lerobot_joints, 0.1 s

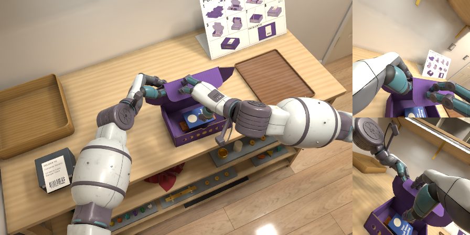R joints 61 23 -62 114 -3 -70 57, 705 112 996, 47 15 -87, 83 25 49, 92, tips 22 9 154, 30 118 156, 5 125 154. L joints 61 49 -49 89 96 -31 32, 812 166 993, 1 -86 -50, -100 -2 1, 0, tips 19 -47 153, 26 -63 154, 5 -67 155. Torso joints 514. Base. Camera 187 352 1808, 51 -17 -84, -39 -92 -5
{"right_j1.pos": 60.6, "right_j2.pos": 22.7, "right_j3.pos": -61.8, "right_j4.pos": 114.4, "right_j5.pos": -3.2, "right_j6.pos": -70.0, "right_j7.pos": 56.6, "right_grip.pos": 77, "right_thumb_x.pos": 21.5, "right_thumb_y.pos": 9.0, "right_thumb_z.pos": 154.3, "right_index_x.pos": 29.7, "right_index_y.pos": 117.8, "right_index_z.pos": 156.0, "right_middle_x.pos": 5.4, "right_middle_y.pos": 124.5, "right_middle_z.pos": 153.7, "left_j1.pos": 61.2, "left_j2.pos": 48.5, "left_j3.pos": -49.0, "left_j4.pos": 88.6, "left_j5.pos": 96.3, "left_j6.pos": -31.5, "left_j7.pos": 31.7, "left_grip.pos": 0, "left_thumb_x.pos": 19.3, "left_thumb_y.pos": -47.2, "left_thumb_z.pos": 152.7, "left_index_x.pos": 25.7, "left_index_y.pos": -63.4, "left_index_z.pos": 153.5, "left_middle_x.pos": 4.8, "left_middle_y.pos": -67.4, "left_middle_z.pos": 154.7, "t1.pos": 514.1, "forward.pos": 0.0, "left.pos": 0.0, "turn_left.pos": 0.0}

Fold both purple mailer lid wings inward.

{"right_j1.pos": 60.9, "right_j2.pos": 22.6, "right_j3.pos": -61.6, "right_j4.pos": 113.8, "right_j5.pos": -1.7, "right_j6.pos": -70.1, "right_j7.pos": 56.2, "right_grip.pos": 43, "right_thumb_x.pos": 22.5, "right_thumb_y.pos": 35.0, "right_thumb_z.pos": 152.3, "right_index_x.pos": 29.7, "right_index_y.pos": 99.8, "right_index_z.pos": 157.0, "right_middle_x.pos": 5.5, "right_middle_y.pos": 110.0, "right_middle_z.pos": 154.7, "left_j1.pos": 61.4, "left_j2.pos": 48.6, "left_j3.pos": -49.2, "left_j4.pos": 88.7, "left_j5.pos": 96.0, "left_j6.pos": -31.7, "left_j7.pos": 32.5, "left_grip.pos": 0, "left_thumb_x.pos": 25.3, "left_thumb_y.pos": -74.2, "left_thumb_z.pos": 141.7, "left_index_x.pos": 28.6, "left_index_y.pos": -47.0, "left_index_z.pos": 145.8, "left_middle_x.pos": 6.8, "left_middle_y.pos": -56.4, "left_middle_z.pos": 149.7, "t1.pos": 513.8, "forward.pos": -0.1, "left.pos": 0.1, "turn_left.pos": 0.0}
